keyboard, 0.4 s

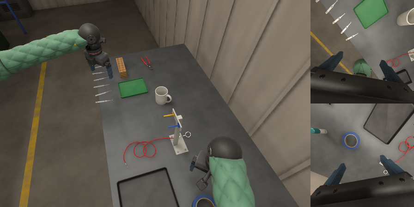R 180 669 200, -1 100 1, -88 -1 47, 103. L -282 611 697, 0 100 0, 86 0 -51, 110. Camera 916, -1 78 62, 100 1 0

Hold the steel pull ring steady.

R> a1 f17 w34 i3 q15 j1 x10 L> d20 f24 s37 q11 x15
